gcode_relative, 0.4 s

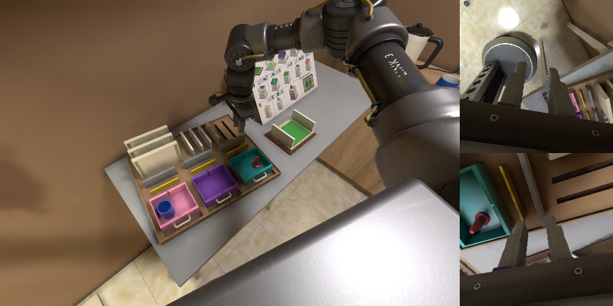R 581 -282 117, 0 0 -100, 100 5 0, 24. L 400 385 347, 0 0 -100, 87 -50 0, 26. Base. Camera 118 -31 646, 55 -26 -79, -42 -91 0

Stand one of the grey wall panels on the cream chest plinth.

T1 G91 G1 X1.0 Y10.7 Z-25.2 A0.0 B0.0 C2.8 S23.8
